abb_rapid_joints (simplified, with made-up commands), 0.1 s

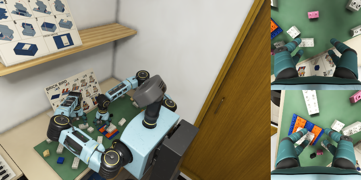R joints 100 26 -108 108 -86 74 -129, 410 -50 79, 0 0 -100, 88 48 0, 41, tips 18 -29 131, 19 29 131, -19 28 131, -19 -29 131. L joints 99 15 -110 73 104 -76 -67, 537 57 89, -1 0 -100, 52 86 0, 74, tips 19 45 131, 19 -45 131, -19 -44 131, -19 44 131. Torso joints 658. Base. Camera -182 543 1027, 43 -68 -59, -78 -61 14
T_ROB_R: MoveAbsJ [100.2,26.1,-108.4,107.8,-85.7,74.2,-129.2], v10, fine, tool0;
T_ROB_R: g_MoveTo 41.0;
T_ROB_R: Set_thumb [18.3,-28.7,131.3];
T_ROB_R: Set_index [18.6,28.5,130.9];
T_ROB_R: Set_middle [-18.6,28.3,131.2];
T_ROB_R: Set_ring [-18.6,-28.6,130.9];
T_ROB_L: MoveAbsJ [99.2,15.0,-110.4,72.5,104.4,-76.0,-67.1], v10, fine, tool0;
T_ROB_L: g_MoveTo 73.5;
T_ROB_L: Set_thumb [18.6,44.8,130.8];
T_ROB_L: Set_index [18.6,-45.0,131.2];
T_ROB_L: Set_middle [-18.6,-44.1,131.3];
T_ROB_L: Set_ring [-18.6,44.1,131.2];
Set_torso [657.6];
Set_base [0.0,0.0,0.0];

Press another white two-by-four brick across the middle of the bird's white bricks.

T_ROB_R: MoveAbsJ [98.5,18.3,-107.2,108.4,-86.8,73.4,-128.4], v400, fine, tool0;
T_ROB_R: g_MoveTo 40.7;
T_ROB_R: Set_thumb [18.3,-28.9,131.6];
T_ROB_R: Set_index [18.6,28.2,131.0];
T_ROB_R: Set_middle [-18.6,28.7,131.3];
T_ROB_R: Set_ring [-18.6,-28.2,131.4];
T_ROB_L: MoveAbsJ [99.2,15.1,-110.6,72.7,104.1,-75.7,-66.4], v20, fine, tool0;
T_ROB_L: g_MoveTo 73.1;
T_ROB_L: Set_index [18.6,-44.1,131.2];
T_ROB_L: Set_middle [-18.6,-44.5,131.3];
T_ROB_L: Set_ring [-18.6,44.3,130.6];
